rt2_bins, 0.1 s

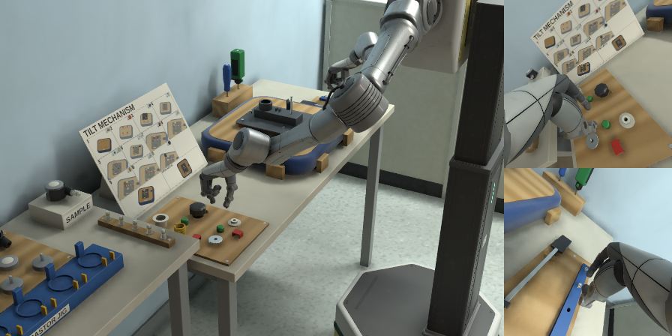R 524 -435 44, 1 0 -100, 100 1 1, 8, tips 17 34 123, 18 68 124, 7 47 80, -11 43 71. L 447 573 100, 0 0 -100, -100 -1 0, 15, tips 15 -29 134, 16 -72 135, 7 -47 80, -11 -43 71. Base. Camera -458 1999 1116, 43 -77 -48, -87 -49 0

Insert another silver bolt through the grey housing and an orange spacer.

0 128 128 123 128 128 128 236 128 128 128 128 128 128 128 128 128 128 128 128 128 128 128 128 128 128 218 128 128 128 128 128 128 128 128 128 128 128 128 128 128 128
